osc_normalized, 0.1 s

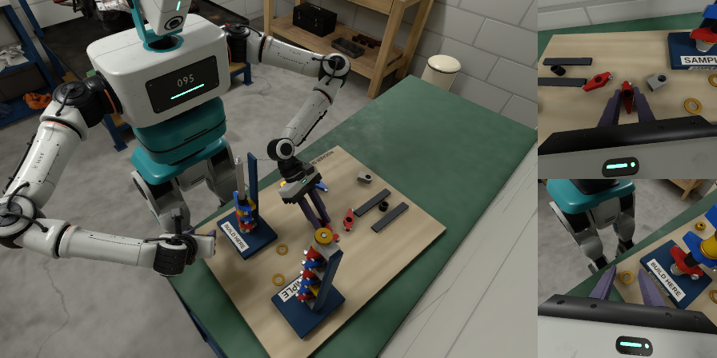R 356 -145 40, -47 47 -75, 71 71 0, 51. L 555 147 34, 66 8 -74, 13 -99 1, 29. Base. Camera 832 -311 835, -49 43 -76, 66 76 1

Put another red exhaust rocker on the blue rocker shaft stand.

[0.000, 0.000, 0.000, 0.000, 0.000, 0.000, 0.19, 0.002, 0.000, -0.004, 0.000, 0.000, 0.000, 1.00, 0.000, 0.000, 0.000]
